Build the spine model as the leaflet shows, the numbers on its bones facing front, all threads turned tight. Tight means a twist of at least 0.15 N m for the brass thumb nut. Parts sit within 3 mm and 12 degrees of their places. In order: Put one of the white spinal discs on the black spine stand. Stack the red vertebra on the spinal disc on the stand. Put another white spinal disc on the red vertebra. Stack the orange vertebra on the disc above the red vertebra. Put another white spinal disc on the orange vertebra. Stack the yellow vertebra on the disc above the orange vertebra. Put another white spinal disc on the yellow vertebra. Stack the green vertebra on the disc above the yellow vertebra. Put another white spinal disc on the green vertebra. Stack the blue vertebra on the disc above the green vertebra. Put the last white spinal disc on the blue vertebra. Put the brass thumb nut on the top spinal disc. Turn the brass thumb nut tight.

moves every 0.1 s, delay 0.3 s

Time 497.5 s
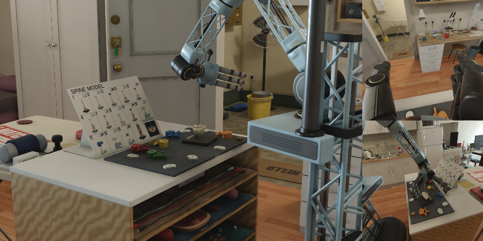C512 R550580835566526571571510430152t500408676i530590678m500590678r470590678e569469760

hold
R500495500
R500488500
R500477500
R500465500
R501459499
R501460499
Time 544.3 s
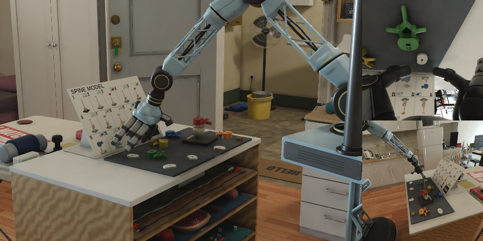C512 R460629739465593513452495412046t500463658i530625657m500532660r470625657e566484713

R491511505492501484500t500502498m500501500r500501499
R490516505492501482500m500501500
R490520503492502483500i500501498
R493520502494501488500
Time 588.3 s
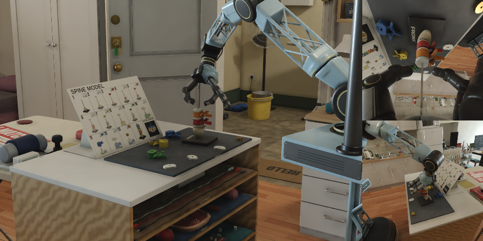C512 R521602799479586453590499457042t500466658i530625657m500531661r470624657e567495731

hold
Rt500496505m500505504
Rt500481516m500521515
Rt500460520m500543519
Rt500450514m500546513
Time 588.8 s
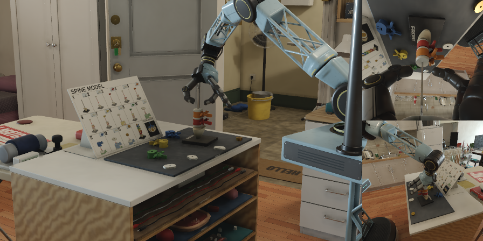C512 R520602799479585452590498457043t500466659i530625657m500532661r470624657e566495731

Rt500462505m500537503
Rm500520498
Rt500489497
hold
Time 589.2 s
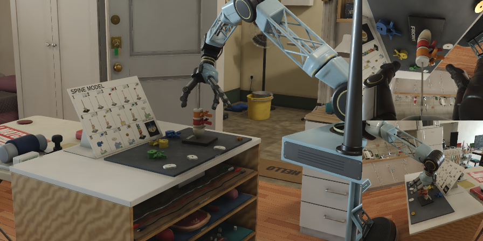C512 R520602799479585452590498457139t500418679i530625657m500581680r470624657e566495731

hold
R500498499503496502500m500501500
R498497499507492505500
R496495498513485508500
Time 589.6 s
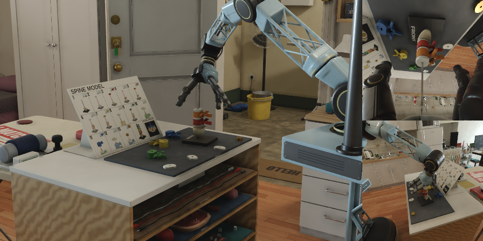C512 R520602799479586453591499458152t500408676i530625657m500590678r470624657e566495731

R495494498518478510500
R495492498521474511500
R494491499522472511500t500502500m500499500
R494492499522471509500t500503501m500497501
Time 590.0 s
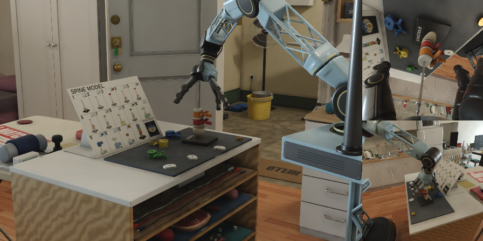C512 R519601799478590463597515480152t500407676i530625657m500591678r470624657e569488725

R494493499522470507500t500506502i500497503m500491503r500497503e510480476
R493493498522470505500t500502500i500500499m500498500r500501500
R493493498521470504500t500505499i500500499m500496499
R493494498521469502500t500506499i500502498m500496498
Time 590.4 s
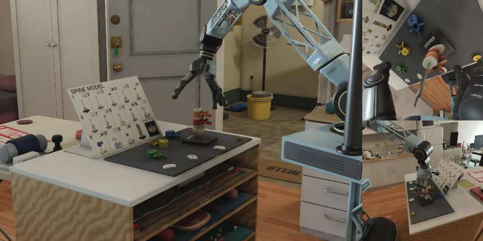C512 R516598799476596484591528531152t500410676i530624657m500588679r470624657e574478716

R493496498520469501500t500509499m500492499
R492497497519469500500t500510500m500491500
R492498496518468498500t500509500m500490500
R491498496518468497500t500507500m500489500
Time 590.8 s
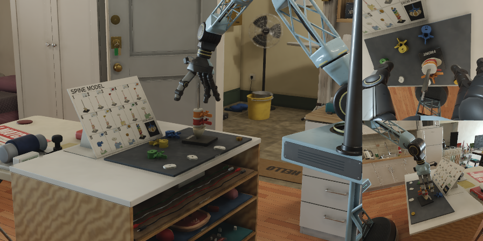C512 R513595799475597502563515576140t500417676i530625656m500580678r470624658e580472709

R490499495517468496500t500506500m500489500
R490500494515468495500t500506500m500489500
R490502493514467494500t500507500m500490500
R489504493513467493500t500507500m500489500
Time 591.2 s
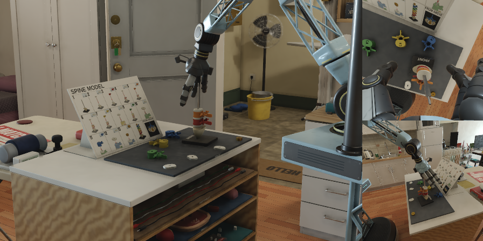C512 R509594797474595515518489598118t500427676i530625656m500568678r470624658e583468705

R488504493512467492500t500508500m500489500
R488505492511467491500t500508500m500489500
R488506491510467491500t500509500m500489500
R488506491509467491500t500509500m500490500
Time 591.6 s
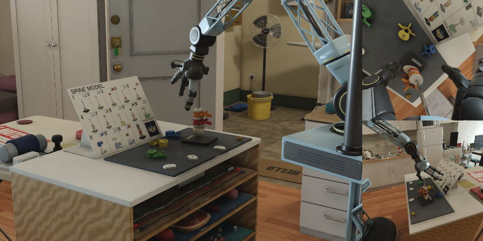C512 R504596794475594521467471590098t500434676i530625656m500555678r470624658e584468705

R488507492508467490500t500509500m500495500e494505504
R487508492507467490500t500509500m500496500
R486509491506466489500t500509500
R487510492505466489500t500509500
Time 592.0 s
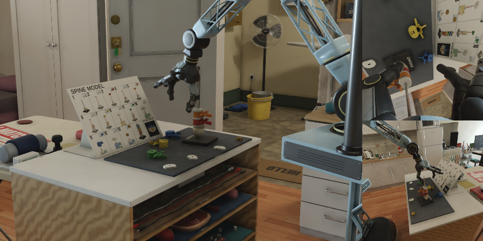C512 R499599790477595522423468556077t500443676i530625656m500544678r470624658e583469707

R487510492503467489500t500503499i500499501m500493499r500500499
R487511492502467488500t500508498i500494505m500484497r500497502
R488511493501466488500t500502500i500500501m500501500r500501499
R488513493498466488500t500503500i500501499m500505501r500503497
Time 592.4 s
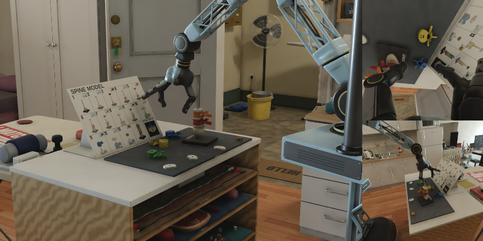C512 R492603786484597518401483501064t500452676i530625657m500539678r470622659e580473712

R488513494497467487500r500506494
R489514495495468487500
R490514495493468487500r500503497
R491516497491468487500
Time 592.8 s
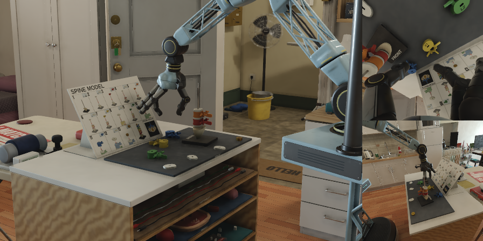C512 R488608783494599511410499456062t500455676i530624657m500540678r470620661e575480720

R491517497490469487500r500503497e477537522
R492519497488471488500r500506494e476540520
R494520497488473489500e477542520
R498520498490480492500
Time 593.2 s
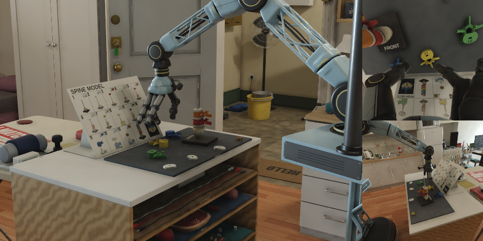C512 R484615781511599499442506419062t500456676i530624657m500541678r470618663e567494730

R500518498493488495500
R501510498497495497500
R501504500
R500500500500500500500
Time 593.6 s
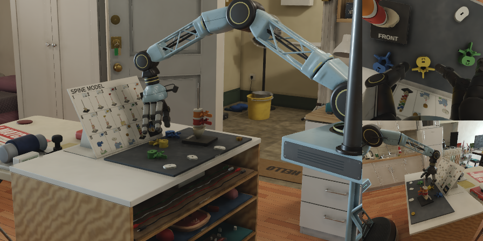C512 R483623780525596490471498404062t500456676i530624657m500541678r470619662e559509737

hold
hold
R500504500
R500509500
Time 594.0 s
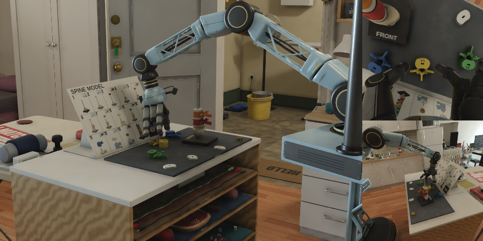C512 R483624780526596490472497404062t500456676i530624657m500541678r470619662e559510738

R499517500500501500500
R498523499
R499523499
R500519500
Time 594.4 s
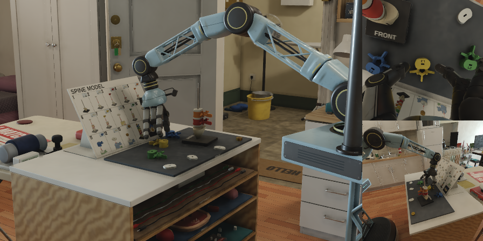C512 R483628780526596490472497404062t500456676i530624657m500541678r470619662e558512738

R500513500
R500510500
hold
hold
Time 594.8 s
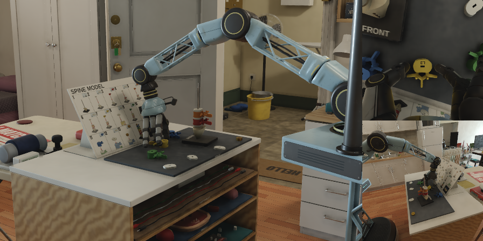C512 R482637779526596489471497404062t500456676i530624657m500541678r470619662e556517739

R500500500
Rt500503500m500497500
Rt500506500m500494500
Rt500509500m500490500
Rt500510500m500495500
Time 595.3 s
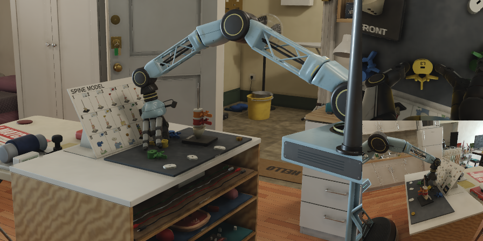C512 R482638779526596490471497404062t500456676i530624657m500541678r470619662e555517740

Rt500505500m500495500
Rt500505500m500497500
Rt500504499i500499501m500492498r500505496
Rt500511497i500493506m500482495r500502499
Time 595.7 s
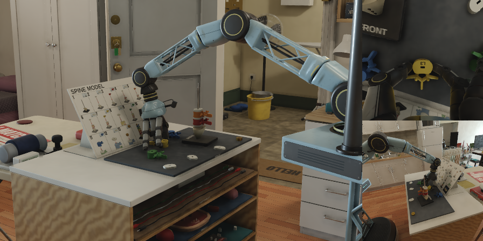C512 R482638779526596490471497404046t500464676i530624657m500534678r470619662e555517739

Rt500516496m500475492r500497502
Rt500514496i500492506m500478493r500492506
Ri500492506m500479494r500492506
Rt500513497i500492506m500482495r500492506
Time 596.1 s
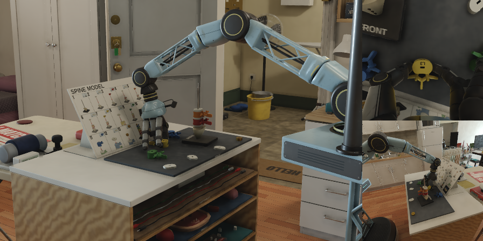C512 R482638779526596490471497404042t500465676i530620661m500531678r470620662e555517739

Rt500512497i500492505m500483495r500492505
R501498500t500516496i500492505m500477493r500492505
R501494500501501501500t500518495i500492505m500474491r500493504
R502486500502504502500i500492505r500493504
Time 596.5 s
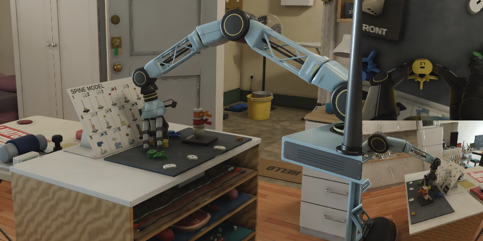C512 R482638779526596490471497404042t500465676i530611668m500531678r470610669e555517739

R505476499505509505500i500492505r500494503
R508469499508516508500i500493503r500495503
R512467498510523511500e535451492
R514471497511527513500i500497501r500496501e541451494
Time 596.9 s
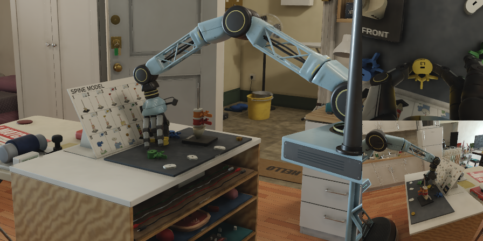C512 R483632779522597492465500406041t500466676i530601673m500531678r470601674e559510738

R516474498510529514500i500498501r500499500e537453485
R515474496508530514500i500498501r500499500
R515475496506531513500r500498501
R516476498504531513500
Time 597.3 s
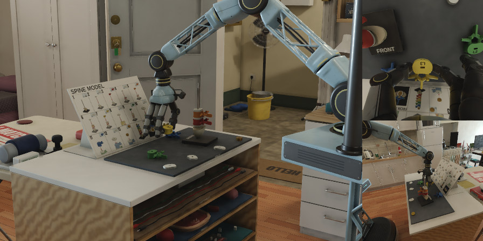C512 R488620779502600503431504428041t500466676i530596675m500531678r470597675e574489732

R516476498502531513500
R516475497500532512500
R517474498498532511500
R517474499497532511500
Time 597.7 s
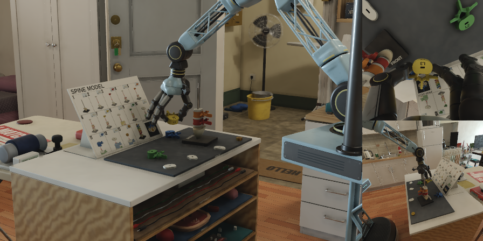C512 R495609778486598513406491468041t500466676i530595676m500531678r470595676e585473720

R517475500496533510500
R516475500495533510500
R516475500494533509500
R516475502493533509500
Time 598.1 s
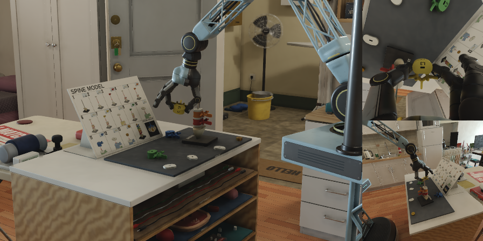C512 R502598777478596518405474518041t500466676i530595676m500531678r470595676e594464709

R515477502492533509500
R515478503491533508500
R516479503491532507500
R516480503490532507500
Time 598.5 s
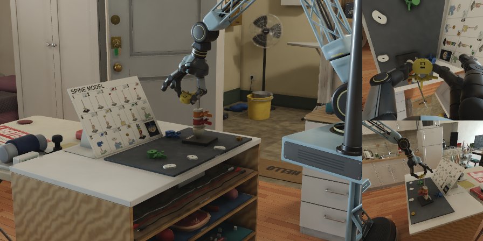C512 R508587778474594521431466564041t500466676i530595676m500531678r470595676e601458700

R515482504490533506500
R514483504489533506500
R514485504489533506500
R514486504489533505500
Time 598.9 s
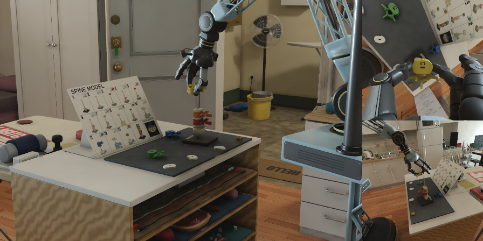C512 R515578780474594520475473593041t500466676i530595676m500531678r470595676e606455695

R512487504489531504500
R510490504490527504500
R508493503493519503500
R505496502496511501500
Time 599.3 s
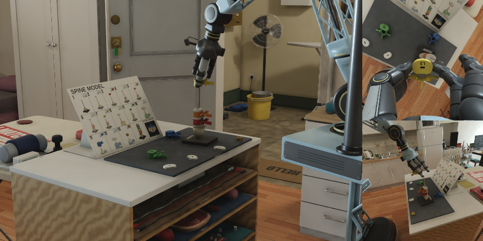C512 R521572781476596517525489596041t500466676i530595676m500531678r470595676e608454693

R502499501498505500500
hold
R500500500
hold
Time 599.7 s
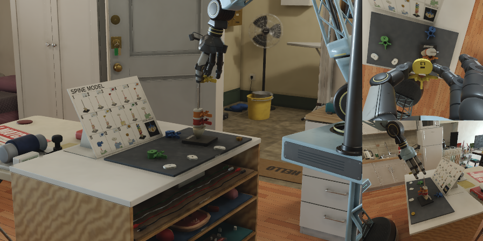C512 R524570782476596515545497589041t500466676i530595676m500531678r470595676e608454692

R499500502
R498500509
R497500518
R495502528
R495504531
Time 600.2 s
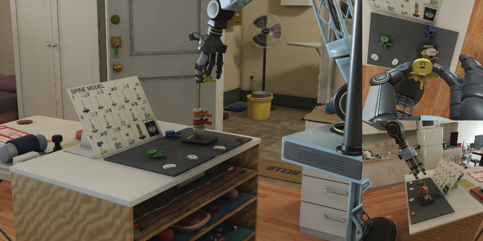C512 R523570783476596515545497589041t500466676i530595676m500531678r470595676e607454693

R496506524
R498506513
R499502505
hold
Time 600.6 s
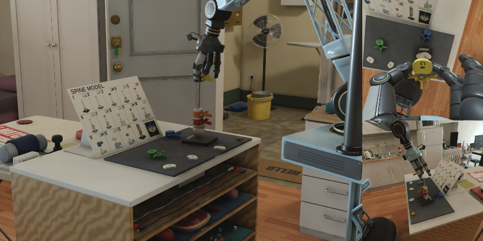C512 R521572794477596514544498590041t500466676i530595676m500531678r470595676e601458701

hold
hold
R500501500
R500502500
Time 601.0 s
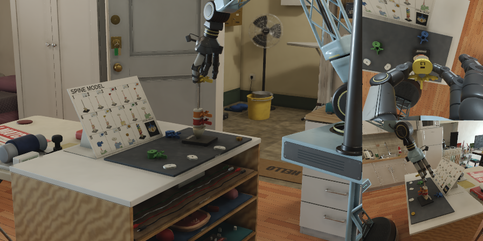C512 R521573797476596514544498590041t500466676i530595676m500531678r470595676e600459701

R500503499
R500503499
R500503500
R500502501
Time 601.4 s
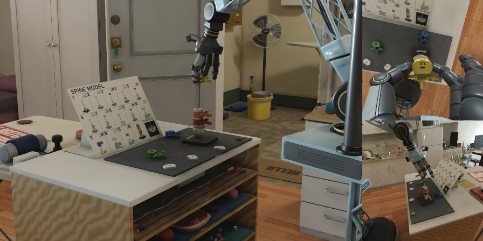C512 R521573796476596515544497590041t500466676i530595676m500531678r470595676e600459702

R500503500
R501504500
R501505500
R500505500
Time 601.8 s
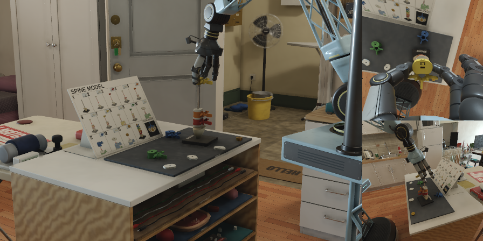C512 R521575796476596515544497590041t500466676i530595676m500531678r470595676e600459702

R500504500
R500503500
R501502500
R501502499
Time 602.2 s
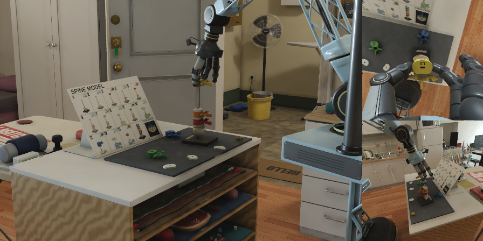C512 R521577796476596515544497590041t500466676i530595676m500531678r470595676e599460702

R500502499
R500503500
R500503500
R500503500
